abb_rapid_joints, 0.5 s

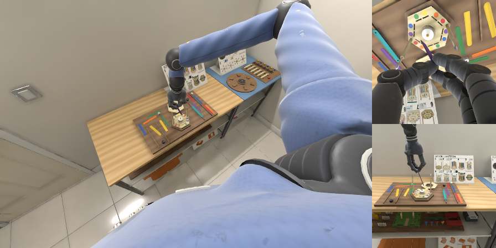R joints 96 39 -111 118 -71 -20 87, 710 -176 231, 27 -3 -96, 15 99 1, 0, tips 0 -6 176, 15 7 178, -15 5 177. Torso joints 857. Base. Head -20 55. Camera 125 -31 881, 53 -19 -82, -34 -94 0
MoveAbsJ [95.6,38.8,-111.2,118.2,-70.8,-20.1,86.6], vmax, fine, tool0;
g_MoveTo 0.0;
Set_thumb [0.0,-6.1,175.6];
Set_index [15.2,6.7,177.6];
Set_middle [-15.2,5.1,176.8];
Set_torso [857.0];
Set_base [0.0,0.0,0.0];
Set_head [-19.8,55.1];

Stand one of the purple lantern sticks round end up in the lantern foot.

MoveAbsJ [89.7,40.3,-107.9,117.1,-68.6,-24.7,128.9], vmax, fine, tool0;
Set_thumb [0.0,2.8,171.6];
Set_index [15.2,-1.5,174.2];
Set_middle [-15.2,-1.6,173.9];
Set_torso [858.2];
Set_head [-19.7,55.1];
